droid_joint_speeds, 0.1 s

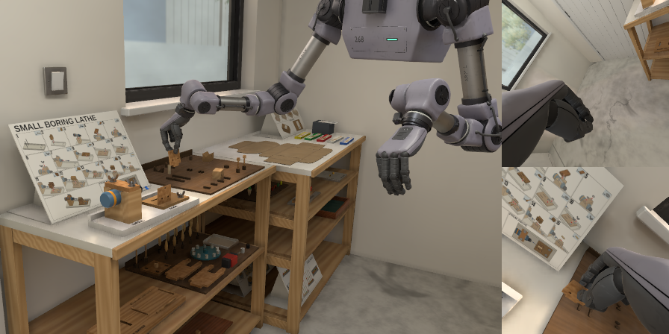R joints 11 25 81 0 -78 60, 484 -516 138, -6 13 -99, 47 -87 -14, 1, tips 15 38 123, 21 53 125, 5 53 124, -12 42 56, -28 40 51. L joints -20 10 135 0 -80 0, 345 322 213, -3 16 -99, -100 5 4, 0, tips 14 -41 123, 21 -51 125, 5 -50 125, -11 -51 122, -29 -52 109. Torso joints 787. Base. Camera 1154 927 493, -55 -79 -25, -83 56 4

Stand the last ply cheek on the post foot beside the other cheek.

[0.54, -0.47, -0.49, -0.34, -0.11, -0.07, 1.00, 0.000, 0.000, 0.000, 0.000, 0.000, 0.000, 0.000, 0.000, 0.000, 0.000, 0.000, 0.000, 0.000, 0.000, 0.000, 0.00, 0.01, 0.00, 0.00, 0.00, 0.00, 1.00, 0.000, 0.000, 0.000, 0.000, 0.000, 0.000, 0.000, 0.000, 0.000, 0.000, 0.000, 0.000, 0.000, 0.000, 0.000, 0.000, 0.000, 0.000, 0.00]
